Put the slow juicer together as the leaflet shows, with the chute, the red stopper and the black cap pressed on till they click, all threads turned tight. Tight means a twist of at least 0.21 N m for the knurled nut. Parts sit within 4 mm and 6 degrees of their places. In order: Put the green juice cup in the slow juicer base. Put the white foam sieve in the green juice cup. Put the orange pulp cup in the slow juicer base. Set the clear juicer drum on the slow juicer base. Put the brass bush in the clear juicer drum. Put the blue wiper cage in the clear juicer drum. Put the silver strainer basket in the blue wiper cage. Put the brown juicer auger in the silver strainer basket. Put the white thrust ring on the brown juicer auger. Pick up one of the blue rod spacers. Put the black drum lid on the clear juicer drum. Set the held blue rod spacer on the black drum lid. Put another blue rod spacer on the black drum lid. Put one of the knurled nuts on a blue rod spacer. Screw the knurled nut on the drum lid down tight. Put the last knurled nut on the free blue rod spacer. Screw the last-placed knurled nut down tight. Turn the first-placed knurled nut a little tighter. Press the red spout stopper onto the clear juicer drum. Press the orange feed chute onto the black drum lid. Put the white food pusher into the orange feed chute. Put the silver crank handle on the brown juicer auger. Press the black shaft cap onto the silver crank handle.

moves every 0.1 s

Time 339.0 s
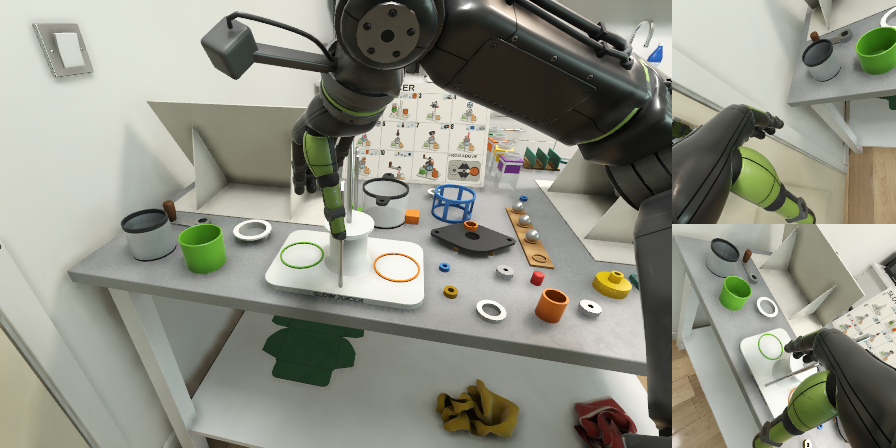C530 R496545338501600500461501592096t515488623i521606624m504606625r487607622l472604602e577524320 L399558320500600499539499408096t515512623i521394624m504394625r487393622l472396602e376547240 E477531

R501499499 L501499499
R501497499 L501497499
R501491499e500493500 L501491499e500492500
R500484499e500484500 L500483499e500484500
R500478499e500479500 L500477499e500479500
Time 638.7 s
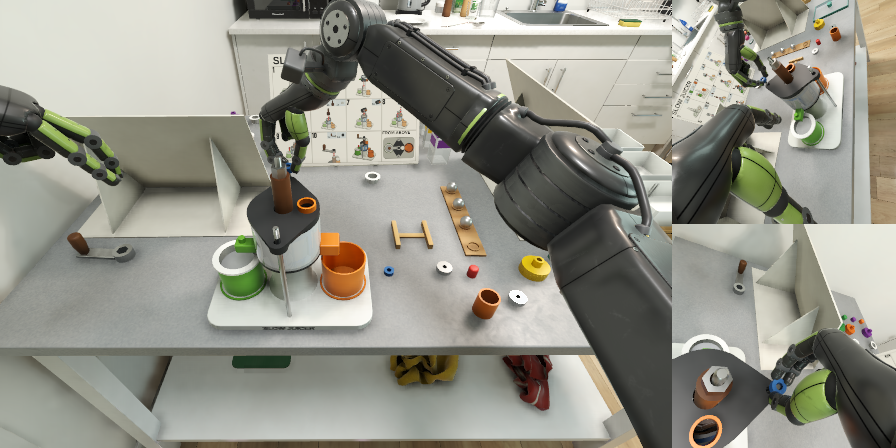C541 R481572370499600490413504549012t515532624i524559625m507560625r490542558l478541553e554545313 L424552320499600499418499443096t519525618i522387621m504383624r491467568l481466562e373551261 E500541

R501505498
R501510498
R502510498501500499500e502503501
R502507499e502500500
R501503499
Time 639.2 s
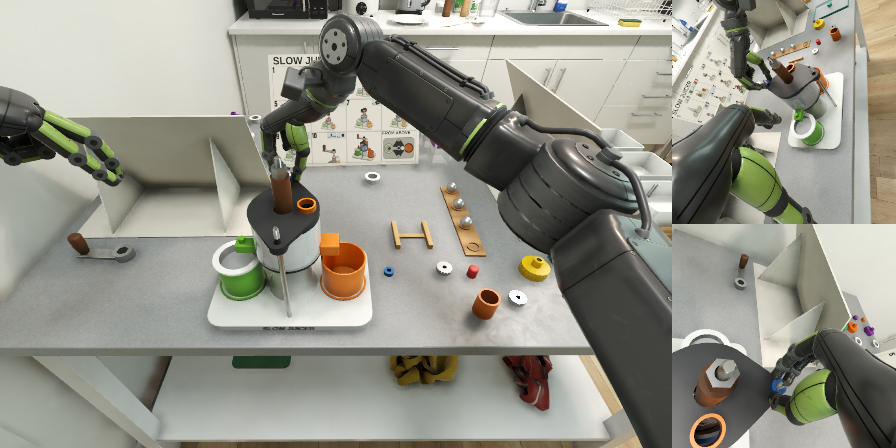C541 R481577370500600491413505549012t515532624i524559625m507560625r490542558l478541553e555546313 L424552320499600499418499443096t519525618i522387621m504383624r491467568l481466562e373551261 E500541

hold
hold
Rt501503500i499498500m500499500
Rt500501500i500500501m500500501
Rt500498500i500502500m500502500
Rt500496499i500505499m500505499
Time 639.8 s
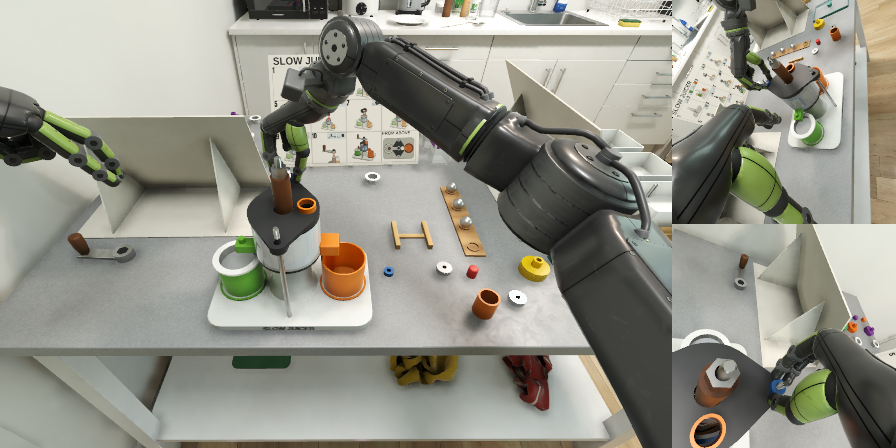C541 R481577370500600491413504549013t515531625i524559626m507560625r490542558l478541553e555547314 L424552320499600499418499443096t519525618i522387621m504383624r491467568l481466562e373551261 E500541

Rt500490499i501512499m500511499r500500502l500500502
Rt500492500i500511500m500510501r500498503l500500503
Rm500506501r500497504l500500503
Rt500499500i499502500r500498504
R502491499r500500502l500500502
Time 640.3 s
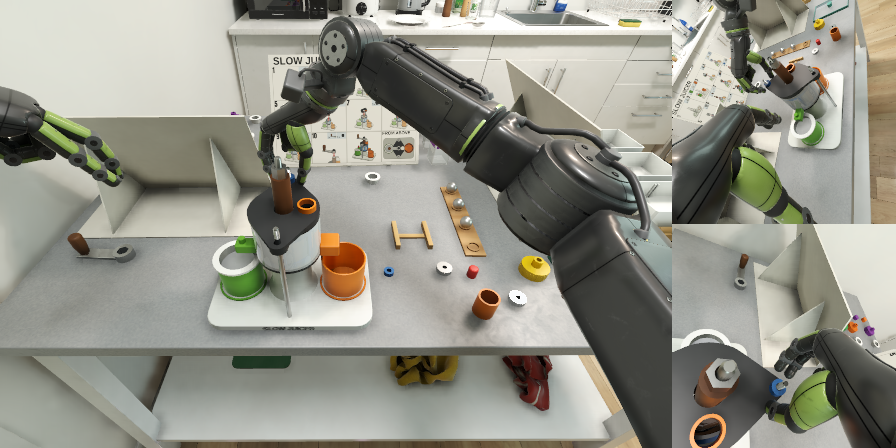C541 R481577370500600491413505549034t515522624i524571625m507571625r490539562l478541556e555547314 L424552320499600499418499443096t519525618i522387621m504383624r491467568l481466562e373551261 E500541

R502479499r500500502
R508472497501503500500r500500502
R519474494501509500500r500500502l500500501
R530481492501514500500
R536489492501516500500r500501502l501498502
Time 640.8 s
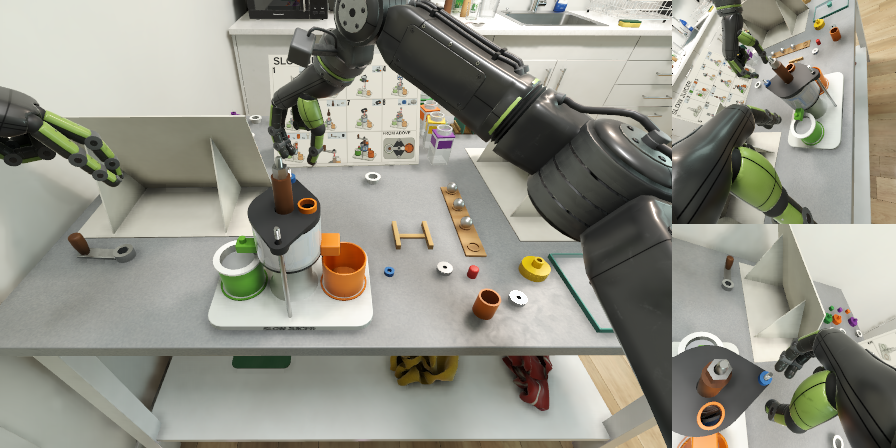C541 R489566369499600492419504559034t515522624i524571625m507571625r490539565l478541558e564541313 L424552320499600499418499443096t519525618i522387621m504383624r491467568l481466562e373551261 E500541

R538494491501517500500r500501501
R538496491501518500500e540495490
R537498491501518499500
R537499490501518499500
R538501490501518500500
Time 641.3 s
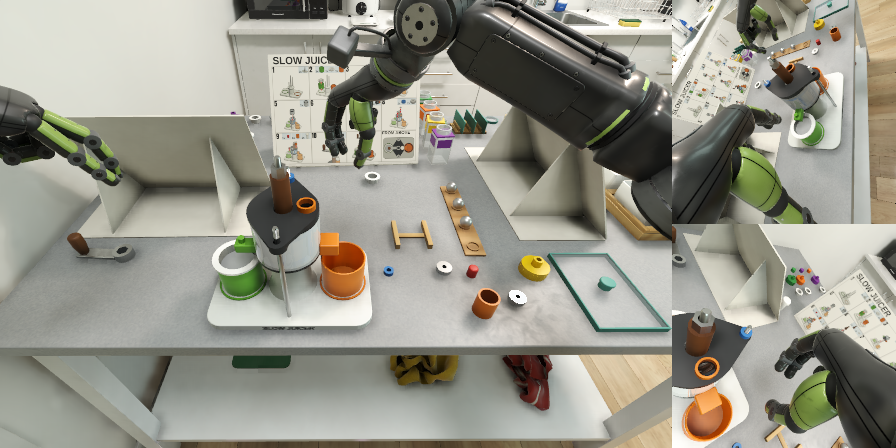C541 R508565365498600496443502582034t515522624i524571625m507571625r490540566l479539559e584540308 L424552320499600499418499443096t519525618i522387621m504383624r491467568l481466562e373551261 E500541

R538502491502518500500
R537511491501517499500
R534523492501516499500
R527535494501512500500
R515544496500507500500e515519493
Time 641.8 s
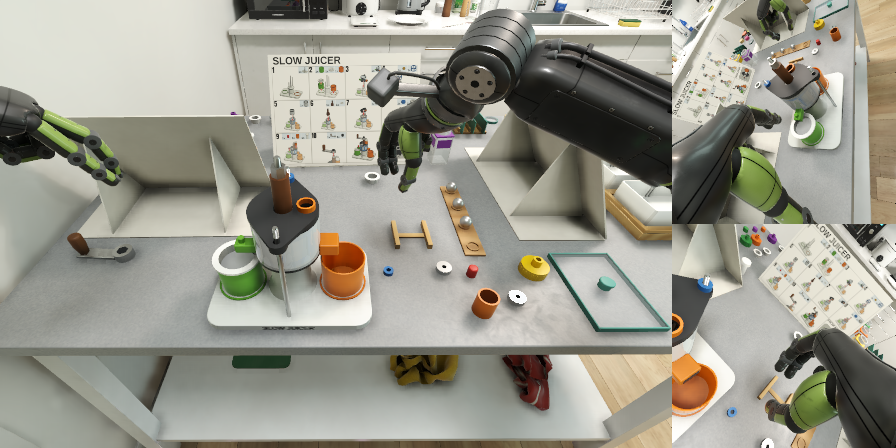C541 R526574361497600500470500596034t515522624i524571625m507571625r490540566l479539559e600544301 L424552320499600499418499443096t519525618i522387621m504383624r491467568l481466562e373551261 E500541

R506550497e509520496
R502552498e504523499
R501551499e502524499
R501550499e501523499
R501544499
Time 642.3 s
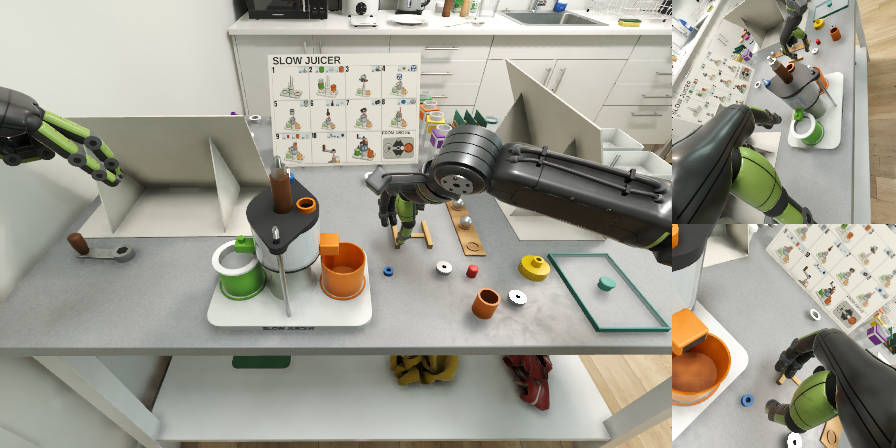C541 R528602360498600499472501596034t515522624i524571625m507571625r490540566l479539559e603556299 L424552320499600499418499443096t519525618i522387621m504383624r491467568l481466562e373551261 E500541

R501532499
R501519499
R501508498
L501499499
R501499499
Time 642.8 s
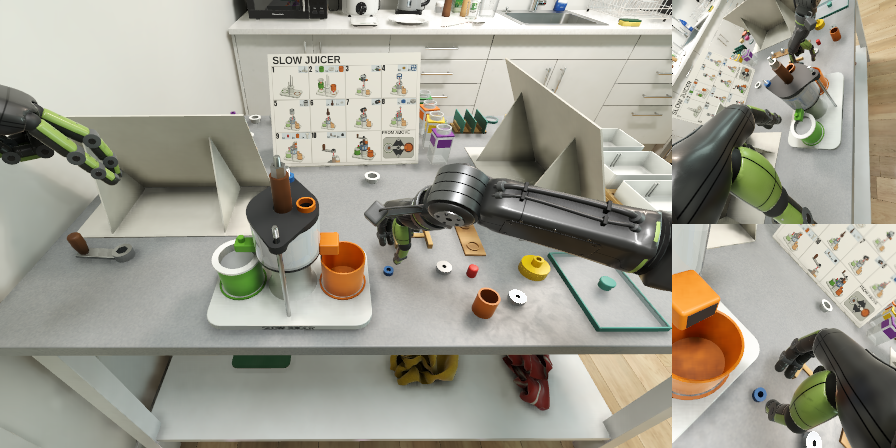C541 R528612360498600499472500596034t515522624i524571625m507571625r490540566l479539559e603561299 L424552320499600499418499443096t519525618i522387621m504383624r491467568l481466562e373551261 E500541

hold
R501504499
R500512499
R500519499
R501521500
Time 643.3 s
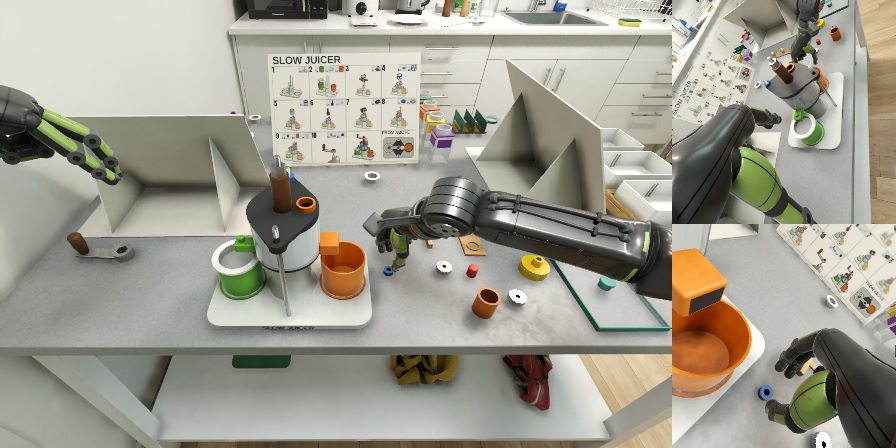C541 R528618360498600499472500596034t515522624i524571625m507571625r490540566l479539559e603564299 L424552321499600499418499443096t519525618i522387621m504383624r491467568l481466562e373551261 E500541

R501521500
R501519499
R501514499
R501506499
hold
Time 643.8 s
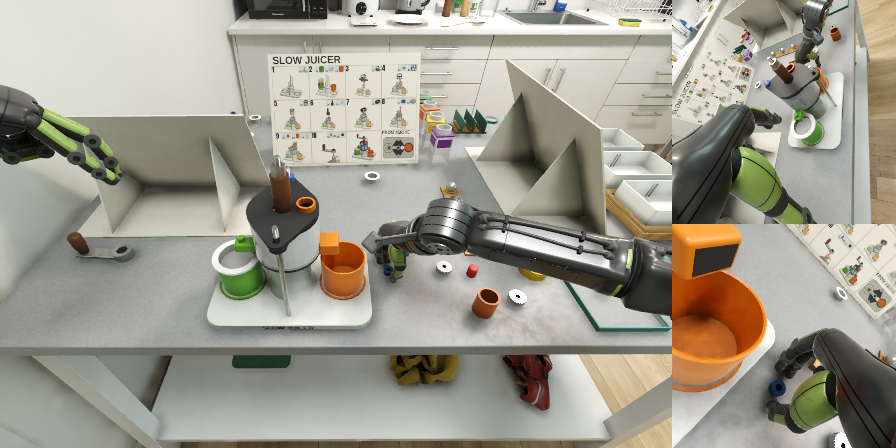C541 R528626360498600499472500596033t515522624i524571625m506571625r490540566l479539559e602568298 L424552320499600499418499443096t519525618i522387621m504383624r491467568l481466562e373551261 E500541

hold
Rt500504500i500496500m500495500
hold
Rt500504500i500496500
Rt500503500i500496500m500495500
Rt500503500i500496500
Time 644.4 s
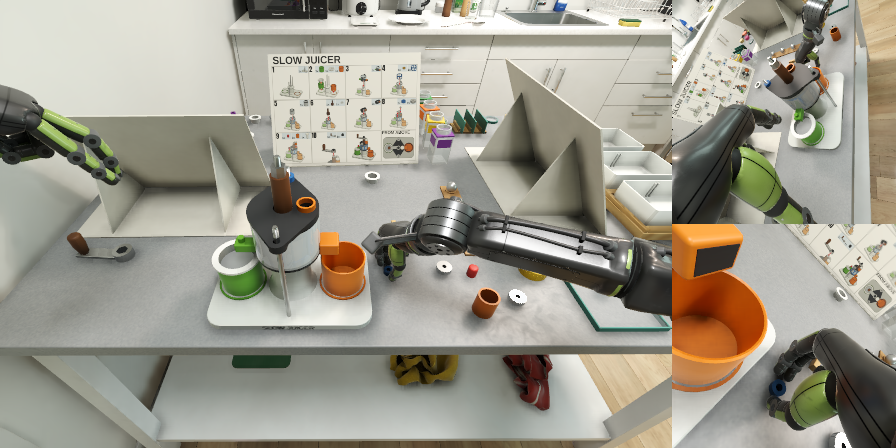C541 R528626360498600499472500596024t515527624i524566625m506566625r490540566l479539559e602568298 L424552321499600499418499443096t519525618i522387621m504383624r491467568l481466562e373551261 E500541

Rt500503500i500496500m500496500
Rt500504500i500496500m500495500
Ri500496500
Rt499504500i500496500m500495500
Rt499499500i500496500m500495500
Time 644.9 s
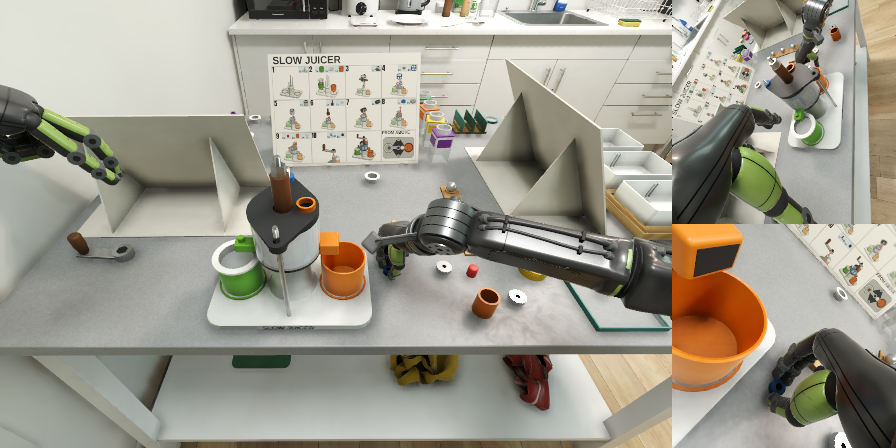C541 R528626360498600499472500596015t516530624i524561625m507560625r490540566l479539559e602568298 L424552321499600499418499443096t519525618i522387621m504383624r491467568l481466562e373551261 E500541

Rt500501500i500499500m500499500
Rt501506498i499499499m500499499r500500499l500500499
Rt501510498i499499499r500500497l501500497
R501500499i500497499m499497499
Ri500496499r500500497l501501497
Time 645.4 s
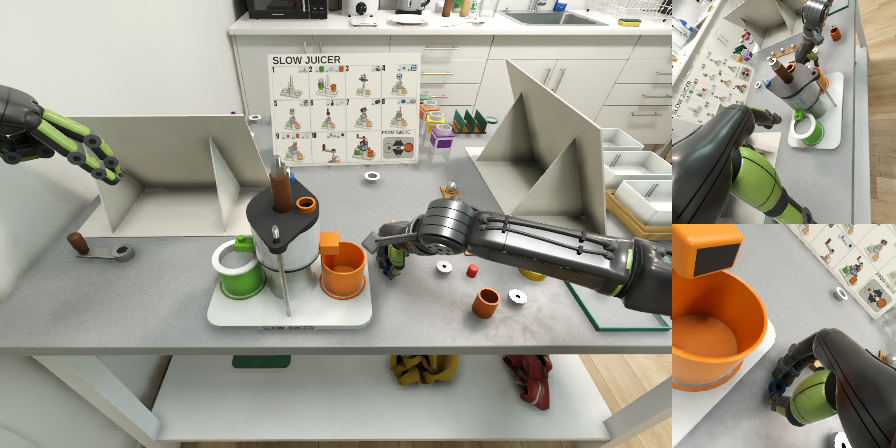C541 R528626360498600499472500596013t516532624i524560625m506559625r490540563l479539557e602568298 L424552321499600499418499443096t519525618i522387621m504383624r491467568l481466562e373551261 E500541

Rr500500497l500500498
Rt500506498l500500498
Rr500500497l500500498
hold
R501491499
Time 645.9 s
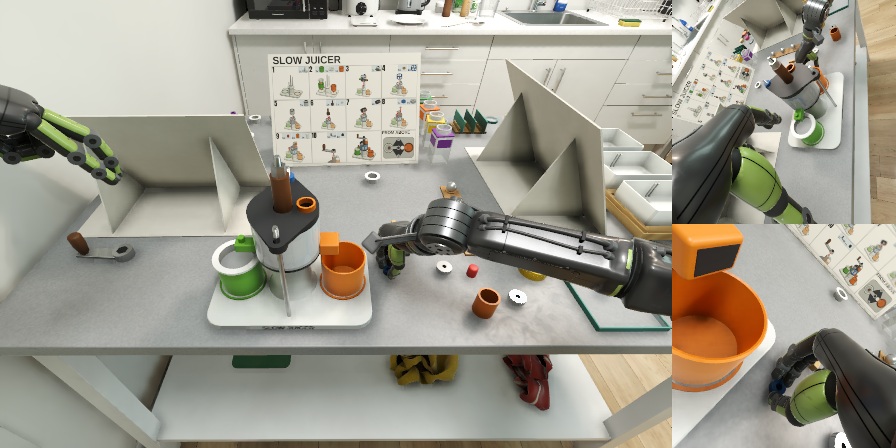C541 R528626360498600499472500596012t516532624i524559625m506558625r490540559l479540554e602568298 L424552321499600499418499443096t519525618i522387621m504383624r491467568l481466562e373551261 E500541

R501476499r500501499l500501499e501485502
R501460499
R500450499
R500445499r500501499l500501499
R500443499
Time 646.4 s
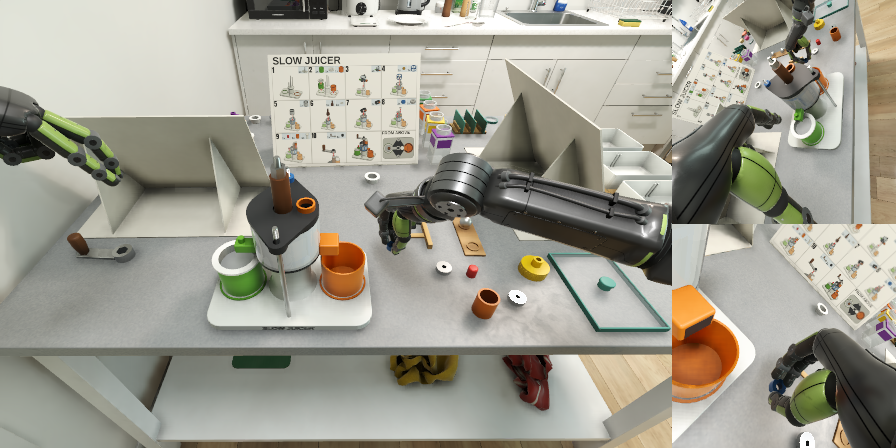C541 R528605360498600499472500596012t516532624i524559625m506559625r490541558l478541553e603559299 L424552320499600499418499443096t519525618i522387621m504383624r491467568l481466562e373551261 E500541

R501443499e497471502
R501443499m500496498r499501499
R501443499
R500443499
R498445498500498500500
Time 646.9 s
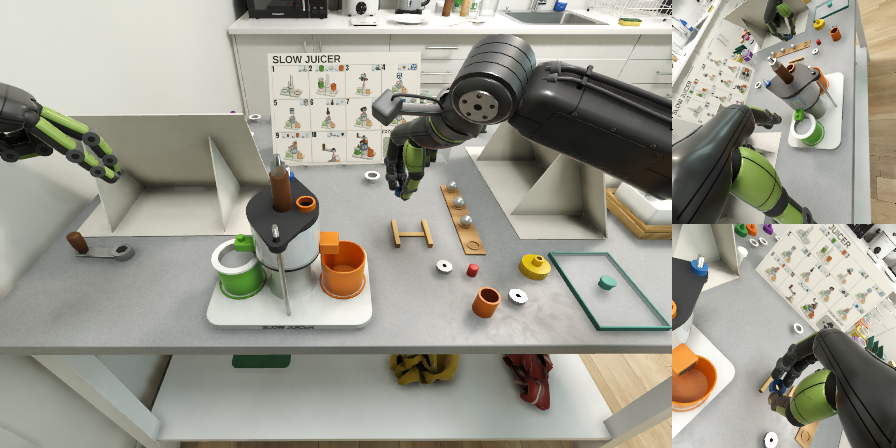C541 R528574360497600499473500596012t516532624i524559625m506558625r490542557l478541552e601543300 L424551321499600499418499443096t519525618i522387621m504383624r491467568l481466562e373551261 E500541

R494446495500494500500e488473503
R489457492500489500500
R483475489500484500500
R481492487500481500500
R480497487500481500500
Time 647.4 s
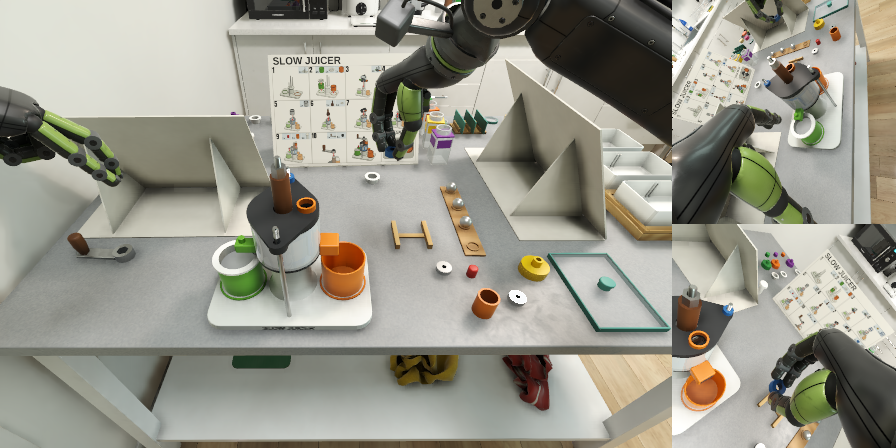C541 R520557356498600498451500587012t516532624i524559625m506558625r490542557l478541552e596536302 L424552321499600499418499443096t519525618i522387621m504383624r491467568l481466562e373551261 E500541

R481499487500481500500
R481499487500481500500
R480500487500481501500
R480499487500481501500
R480499487500481500500
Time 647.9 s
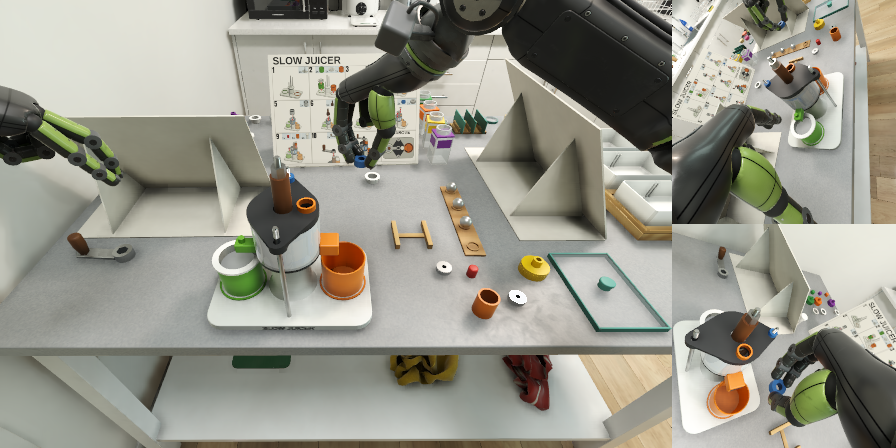C541 R509557350499600498423500564012t516532624i524559625m506558625r490542557l478541552e590539305 L424552320499600499418499443096t519525618i522387621m504383624r491467568l481466562e373551261 E500541

R481499487500481500500e487501506
R481499486500481500500
R481499486500482501500
R480499487500482501500
R480499487500481500500t499506499
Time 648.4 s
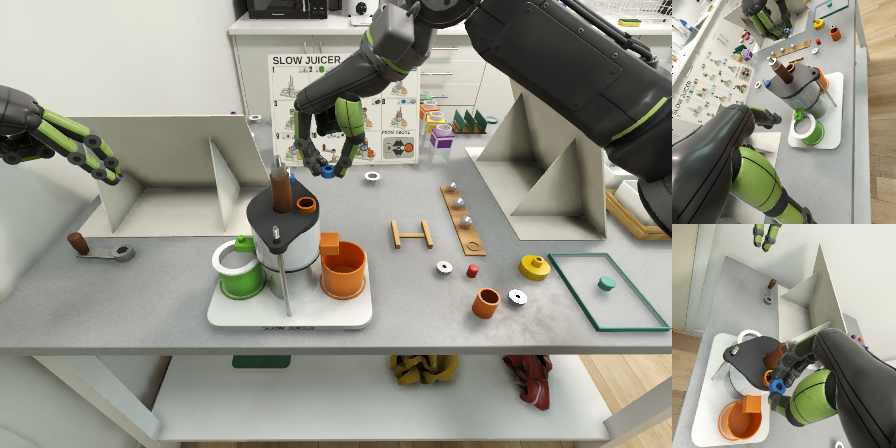C541 R498556343499600497406500534012t516532624i524559625m506558625r490542557l478541552e582540309 L424552320499600499418499443096t519525618i522387621m504383624r491467568l481466562e373551261 E500541

R480500487500481500500
R481500487500481500500
R481499487500481500500t499505499m501498499
R480498486499481500500i499498499r500500501l501499501
R482505487499483500500
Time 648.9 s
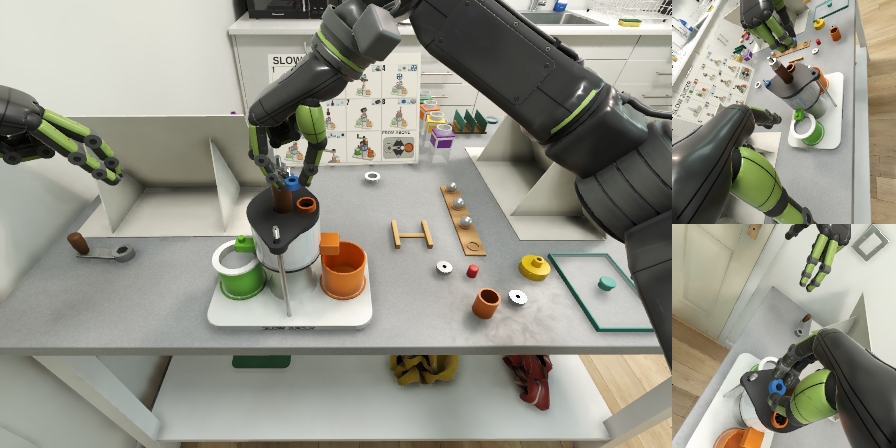C541 R486556336501600497400501498012t515531625i524559625m507559625r490542557l478541552e570541312 L424552320499600499418499443096t519525618i522387621m504383624r491467568l481466562e373551261 E500541

R484516489500485500500i499498500r500500502l501499502e485508503
R490524492500489501500
R496526496
R501520498500499500500
R502508499
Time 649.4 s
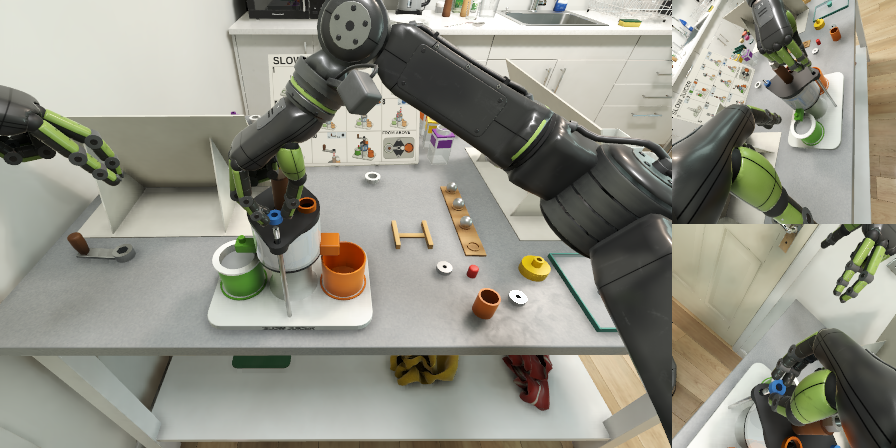C541 R481568333501600496402500482013t515531625i523559626m507559625r490542559l479540554e567548313 L424552320499600499418499443096t519525618i522387621m504383624r491467568l481466562e373551261 E500541

hold
R500499498
Rt501505499
R501500499
R501501499
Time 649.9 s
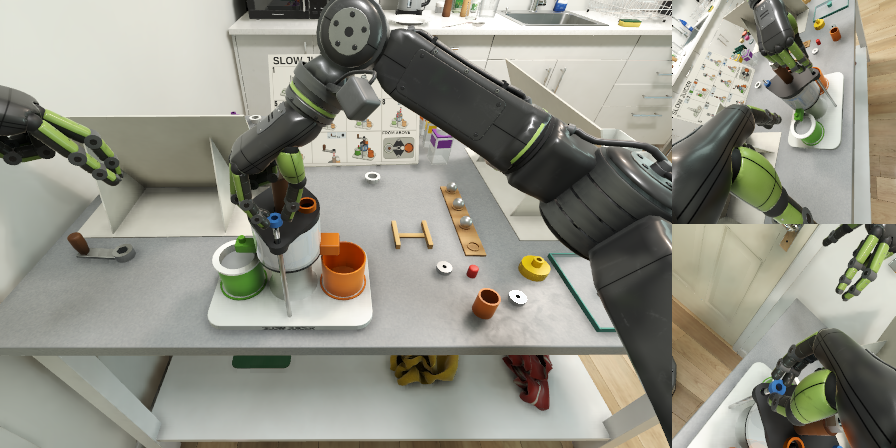C541 R481569333501600496402500482013t515531625i523559626m507559625r490542559l479540554e567548313 L424552320499600499418499443096t519525618i522387621m504383624r491467568l481466562e373551261 E500541

R500501498
hold
hold
hold
R501501499499500500500
R502502500
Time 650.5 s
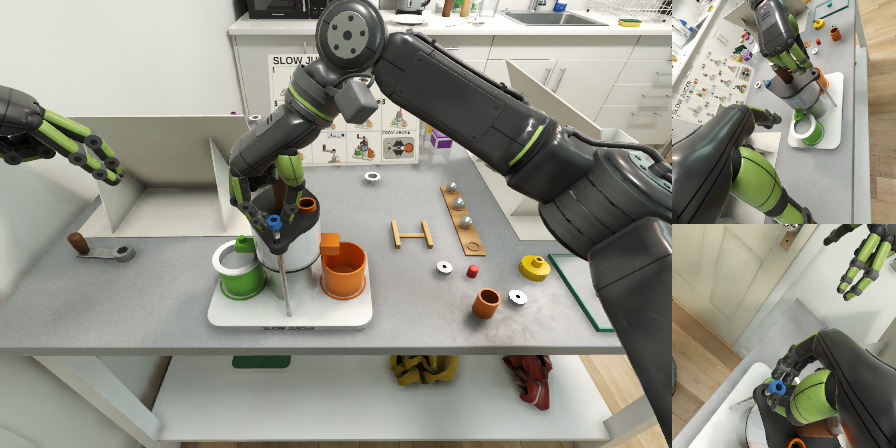C541 R481569333501600496402500482013t515531625i523559626m507559625r490542559l479540554e567549313 L424552320499600499418499443096t519525618i522387621m504383624r491467568l481466562e373551261 E500541

R502503500
R501504499
R501504498
R501504499
hold
